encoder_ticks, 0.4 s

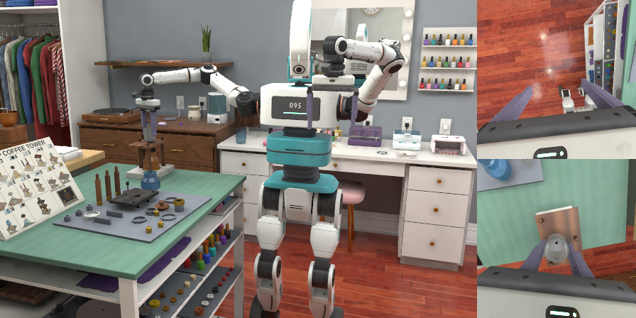R joints 55 131 -74 75 115 -85 -34, 64 -740 212, 0 0 -100, -34 -94 0, 55. L joints 139 25 -123 72 -47 97 -144, 497 195 375, 0 0 -100, 0 -100 0, 128. Torso joints 391. Base. Camera 1993 392 654, -91 -32 -25, -33 94 0
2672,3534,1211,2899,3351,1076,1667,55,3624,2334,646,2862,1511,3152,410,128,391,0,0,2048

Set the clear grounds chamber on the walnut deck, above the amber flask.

2683,3531,1192,2908,3346,1092,1671,48,3624,2334,646,2862,1511,3152,410,128,391,0,0,2048
